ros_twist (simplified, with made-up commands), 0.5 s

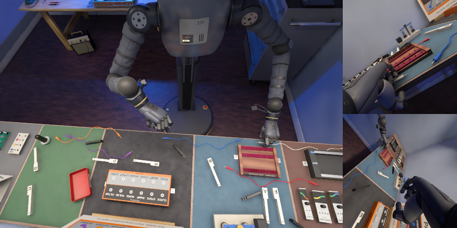R 503 -170 290, 48 -4 -88, 24 97 9, 15, tips 17 26 107, 17 68 108, 6 44 74, -10 40 66, -21 39 60. L 487 375 -9, 35 -14 -93, -92 12 -37, 26, tips 16 -18 106, 16 -76 107, 6 -43 74, -10 -41 66, -22 -39 59. Base. Camera 775 -88 944, -46 -4 -88, 3 100 -6

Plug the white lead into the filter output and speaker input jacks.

right_twist: {linear: {x: 0.000, y: 0.000, z: 0.000}, angular: {x: 0.00, y: 0.00, z: 0.00}}
right_gripper: {position: 0.015}
right_thumb: {thumb_x: 0.000, thumb_y: 0.000, thumb_z: 0.000}
right_index: {index_x: 0.000, index_y: 0.000, index_z: 0.000}
right_middle: {middle_x: 0.000, middle_y: 0.000, middle_z: 0.000}
right_ring: {ring_x: 0.000, ring_y: 0.000, ring_z: 0.000}
right_little: {little_x: 0.000, little_y: 0.000, little_z: 0.000}
left_twist: {linear: {x: -0.028, y: 0.004, z: 0.007}, angular: {x: 0.08, y: 0.40, z: -0.03}}
left_gripper: {position: 0.026}
left_thumb: {thumb_x: 0.000, thumb_y: 0.000, thumb_z: 0.000}
left_index: {index_x: 0.000, index_y: 0.000, index_z: 0.000}
left_middle: {middle_x: 0.000, middle_y: 0.000, middle_z: 0.000}
left_ring: {ring_x: 0.000, ring_y: 0.000, ring_z: 0.000}
left_little: {little_x: 0.000, little_y: 0.000, little_z: 0.000}
cmd_vel: {linear: {x: 0.000, y: 0.000}, angular: {z: 0.000}}
